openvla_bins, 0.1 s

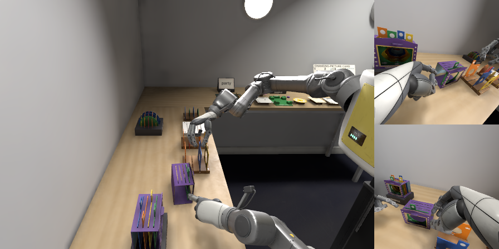R 51 82 888, -8 99 -9, -99 -9 -12, 16, tips 16 35 134, 25 66 136, 7 67 136, -11 43 72. L 75 270 724, 10 23 97, 99 10 -12, 0, tips 27 -85 102, 31 -119 131, 6 -43 70, -10 -40 64. Base. Camera 1496, 2 -89 -46

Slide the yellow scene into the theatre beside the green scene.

135 119 143 122 130 128 37 128 128 128 128 128 128 128 128 128 128 128 128 128 128 128 128 128 128 0 128 128 128 128 128 128 128 128 128 128 128 128 128 128 128
